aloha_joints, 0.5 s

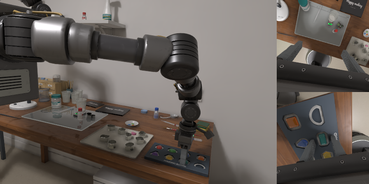R joints 88 57 -122 73 -57 8 10, 500 -555 786, 0 0 -100, -99 -16 0, 44. L joints 143 27 -111 132 -70 25 -153, 425 201 1161, 25 7 -97, 28 -96 0, 110. Torso joints 734. Base. Camera -191 -743 1209, 83 51 -22, 54 -84 6
[2.491, 0.479, -1.931, 2.300, -1.228, 0.431, -2.669, 1.00, 1.532, 0.994, -2.138, 1.281, -0.987, 0.143, 0.178, 0.40, 0.734, 0.000, 0.000, 0.000]

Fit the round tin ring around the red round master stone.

[2.491, 0.479, -1.931, 2.300, -1.228, 0.432, -2.669, 1.00, 1.578, 1.016, -2.125, 1.346, -1.035, 0.121, 0.204, 0.40, 0.734, 0.000, 0.000, 0.000]
